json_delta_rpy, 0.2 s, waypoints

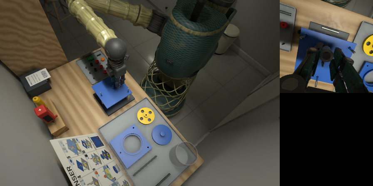R 588 -119 165, 0 0 -100, 27 96 0, 28. Camera 916 192 879, -42 -22 -88, -60 80 9

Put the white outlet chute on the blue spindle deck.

{"arm": {"position": {"x": -0.5, "y": 0.3, "z": -4.2}, "rotation": {"roll": 0.4, "pitch": 0.3, "yaw": 0.0}, "grip": 0.19}}
